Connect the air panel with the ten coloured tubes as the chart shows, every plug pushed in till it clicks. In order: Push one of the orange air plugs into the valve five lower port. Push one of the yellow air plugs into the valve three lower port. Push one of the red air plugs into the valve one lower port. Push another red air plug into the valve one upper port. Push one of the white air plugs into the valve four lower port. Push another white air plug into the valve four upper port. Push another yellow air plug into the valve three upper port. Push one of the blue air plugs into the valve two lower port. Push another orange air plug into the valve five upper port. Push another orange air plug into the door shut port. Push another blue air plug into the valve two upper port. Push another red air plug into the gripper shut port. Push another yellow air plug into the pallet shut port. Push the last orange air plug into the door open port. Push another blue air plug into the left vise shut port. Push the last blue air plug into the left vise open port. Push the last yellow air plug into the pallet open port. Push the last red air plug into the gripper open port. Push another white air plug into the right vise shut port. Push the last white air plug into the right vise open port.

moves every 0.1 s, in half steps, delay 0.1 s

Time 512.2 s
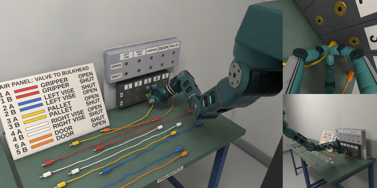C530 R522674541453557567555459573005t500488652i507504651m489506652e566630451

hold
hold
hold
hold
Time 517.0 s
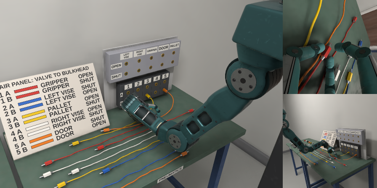C530 R527683505572556542568459439023t500480652i517510653m482510652e543643423

R500520500t500503501i495497500m502499501
Rt500499501i497498500m499501501
R503518501498500501500t500510495i487492492m512493494
Rt500520489i476486483m523487485
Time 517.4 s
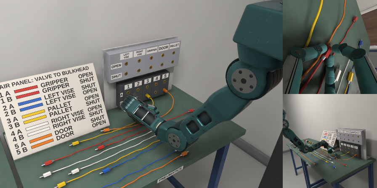C530 R527683505572556542567459439014t500484653i511506653m485508652e543642424

Rt500526484i472484476m531482477
Ri477487480
Rt500523486m528484478
R500520500i479488482
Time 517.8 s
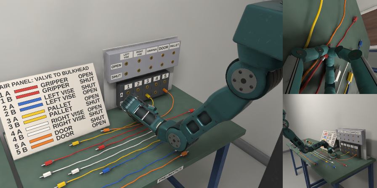C530 R527683505572556542567459439002t500488650i502501647m489507650e543642424

hold
R500514500
R497490497
R492460496498498501500
R487434498500488500500
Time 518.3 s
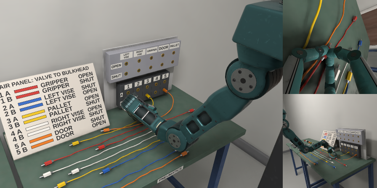C530 R527682505572556541567458439000t500489650i500500646m489507651e543642423

R484428497500474500500t500516491i487492490m522487485
R483442499498458501500t500514492i489494492m520489487
R481460506498446501500t500516491i488493490m521488485
R480470511498440501500t500518489i485491487m524486482
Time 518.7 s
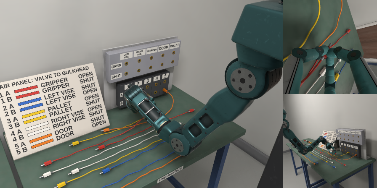C530 R523669505560557556580458457000t500489650i500500646m489506651e545645421

R479472513498440501500t500521487i483490484m526485479
R479470513498438501500t500518489i485491487m524486482
R478472511497438499500t500520488i483490485m526485479
R477478512497438499500t500522487i482489484m528484478
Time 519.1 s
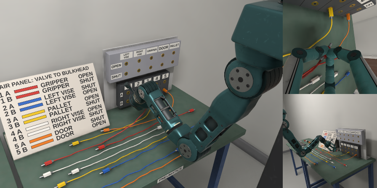C530 R517662509530558576591459496000t500489650i500500646m489506651e553648417

R473484515498438501500
R472490518498438501500
R471494520498438501500
R469500521496438501500
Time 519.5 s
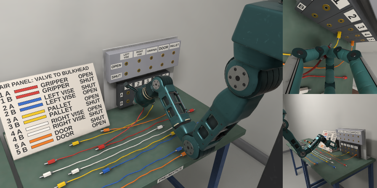C530 R511659512494559580583459537000t500489651i500500646m489506651e557648420

R467506521496440501500
R468522523498452501500
R469540527498466501500t500519488i484491486m525486480
R473554526498482501500t500517490i487492489m522487483
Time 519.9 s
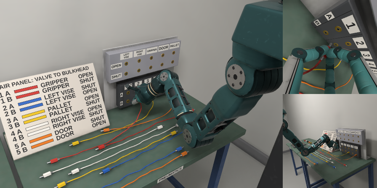C530 R503663516464561571564460566000t500489651i500500646m489506651e558644429

R480556523500494500500t500518489i485492488m524486482
R485542520t500521487i483490485m526485479
R489522516t500522486i482489483m528484477
R493508511
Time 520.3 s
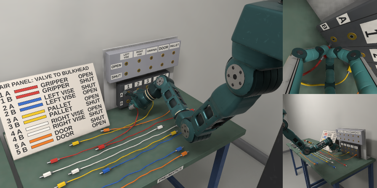C530 R499672521461561569560460569000t500489650i500500646m489506651e557642433

Rt500517491i487493490m522487484
Rt500515492i489494492m519489486
hold
hold
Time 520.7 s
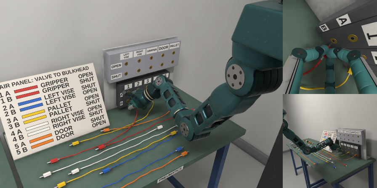C530 R498673522461561569560460569000t500489651i500500646m489506651e556641434

R497498503497502499500
R494496508497506499500
R492496509497506499500
R492498509
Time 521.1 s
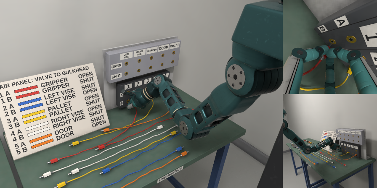C530 R498673523463562569562461568000t500489651i500500646m489506651e555641435

R492498509
R492500509
R496500506
hold
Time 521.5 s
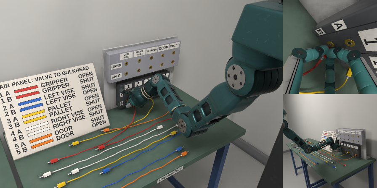C530 R496673525464562569562461568000t500489651i500500646m489506651e554639437

Rt500517490i487492489m522487484
Rt500520488i484491486m525485480
Rt500522486i482489483m528484477
R496500506
R492500509
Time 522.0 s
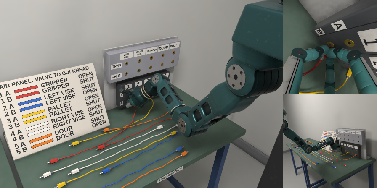C530 R496673525464562569562461568000t500489651i500500646m489506651e554639437

R491500511
R489500512
R490500514
R489500516
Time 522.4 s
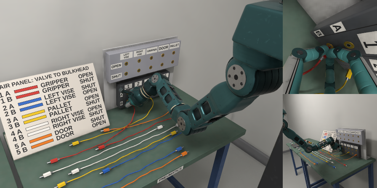C530 R496673526464563569562461568000t500489651i499500646m489506651e553638438

R487500519
R483500520
R485502520
R485502520
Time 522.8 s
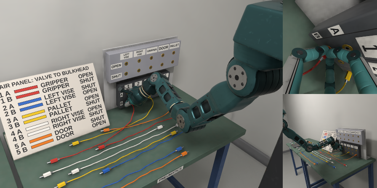C530 R495673528464563569562461568000t500489650i499499645m489506651e552636440

hold
hold
R491502511t500521487i484491486m527484478
R496502506t500511492i494496494m518490486
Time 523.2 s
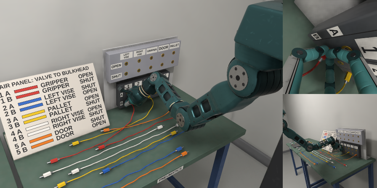C530 R494673528464563569562461568001t500489650i499499645m489506651e552636441

R498502501t500492499i514508504m498501497
R501502497t500478502i530517507m483510501
R507500489t500478503i534519508m480512502
R511494484i536521508m480512502
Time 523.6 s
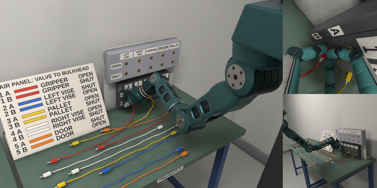C530 R495673527464563569562461568011t500480650i503502645m485509650e553637439

R521482474t500495501i532519505m492505501
R534474462499502498500i526515503m499501501
R554470459499514498500i517510501m502499500
R570468464502530499500i496498500
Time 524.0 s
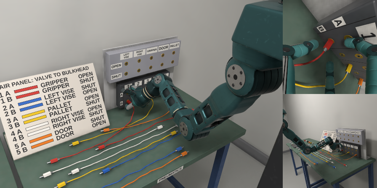C530 R499670521464562569562461568062t500465653i540523653m468518653e556642433

R582470482502546499500i488493500
R586474499504558499500i487492500
R586478512504564499500
R583480515504564499500
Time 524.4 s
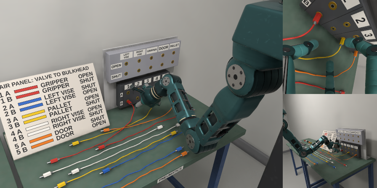C530 R516664517487561578579460545056t500465653i534520653m470518652e560647424

R583484515504564499500
R584486513504564499500
R586490512504564499500
R587496514504564499500
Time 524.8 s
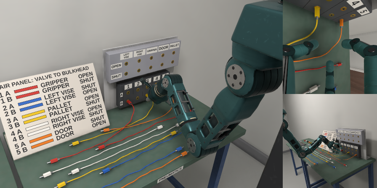C530 R535660519524560577591459504054t500465653i531518653m470518652e561648421

R585502516503564497500
R585504516503564497500
R583508517504562499500
R578518514504556499500
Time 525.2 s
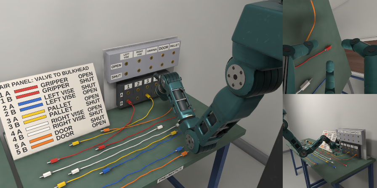C530 R555660522556557559582458462054t500465653i531518653m470518652e559646425

R559538512504540499500
R539560508502522499500
R521566508
R512560504
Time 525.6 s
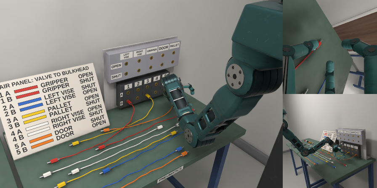C530 R568668524572556541567459438054t500465653i531518653m470518652e560645429

R505536503
hold
hold
hold
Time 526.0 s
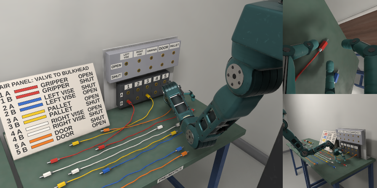C530 R570676524572556540567459438054t500465653i531518653m470518652e561645428

hold
R506510504500504500500t500503500i497498500m502499501
R514518510500506500500t500505500i495497500m504498501
R517520513500506500500t500505500i495497500m504498500
R516518511500506500500t500505500i495497500m505497500
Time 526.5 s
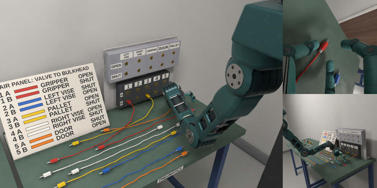C530 R571678525573556539565459436049t500468653i528516653m471517653e561645429

R514518510t500505500i495497500m505497500
R511516507500504500500t500505500i495497500m505497500
R508514504t500505500i495497500m505497500
R505512503500500500500t500505500i495497500m505497500
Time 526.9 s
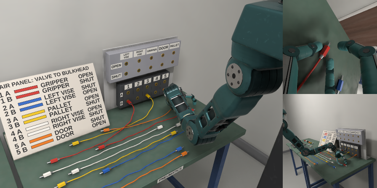C530 R574681527575556536563459434036t500474653i522513653m477513653e561644432

R503510501t500505500i495497500m505497500
R500510500t500505500i495497500m505497500
R500512500t500505500i495497500m505497500
R500514500t500505500i495497499m505497500
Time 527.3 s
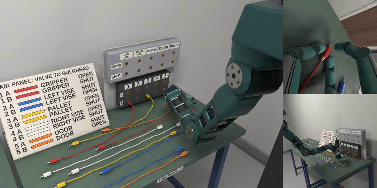C530 R575683528575556536563459434021t500482652i516510653m484509653e561643432

R502516499t500499500i495497499m499500500
R502518499t500504498i494497497m506497497
R502520499t500514493i484490489m518490489
Rt500523487i475486480m528484480
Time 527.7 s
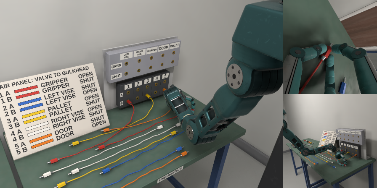C530 R575683528575555537563459434013t500484652i510506652m486508652e561643432

Rt500525485i477487480m531482477
Ri480488484
Ri481489484m529483477
hold
hold
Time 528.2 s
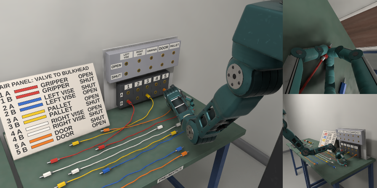C530 R575683528575555537563459434002t500488651i502501646m489507651e561643432

R496488495
R489456493496498501500
R477428495498488501500
R463420489498476501500
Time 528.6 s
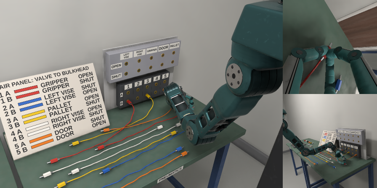C530 R573678527574556537564458435000t500489650i500500645m489506651e561644431

R446426482498458501500
R433436482498444501500
R425440484498438501500
R424442485498436501500
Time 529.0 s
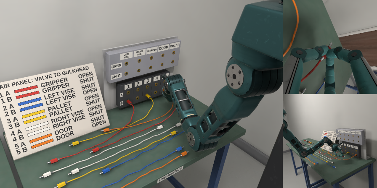C530 R561663525558557558582458460000t500489650i500500645m489506651e561646426

R424444485497434499500
R423446483497434499500
R417454483496436501500
R411464485496436501500
